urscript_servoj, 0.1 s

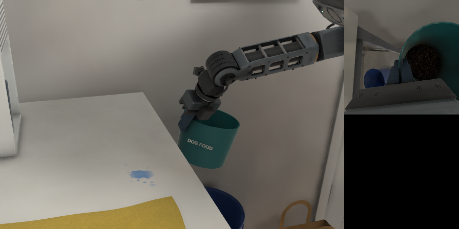R joints 69 72 -106 105 -139 63 84, 875 -171 731, 49 -12 -86, -53 -83 -18, 9. Torso joints 257. Camera 438 744 1219, 42 -81 -41, -88 -47 2
servoj([1.2056, 1.2641, -1.8571, 1.8313, -2.4204, 1.1054, 1.4704])
rq_move(230)
set_torso([0.257])

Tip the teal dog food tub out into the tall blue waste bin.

servoj([1.2527, 1.1433, -1.8636, 1.7480, -2.5073, 0.9596, 1.4950])
rq_move(255)
